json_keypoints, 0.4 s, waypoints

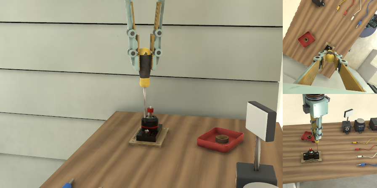R 689 -419 1080, 0 0 -100, -40 92 0, 30. Camera -237 -620 1234, 94 21 -25, 22 -98 0
{"arm": {"points": [689.3, -419.0, 1199.8, 699.3, -442.2, 1079.8, 679.2, -396.2, 1079.8]}}

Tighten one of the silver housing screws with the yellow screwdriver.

{"arm": {"points": [688.3, -425.3, 1192.8, 706.1, -436.2, 1072.8, 670.7, -415.2, 1072.7]}}
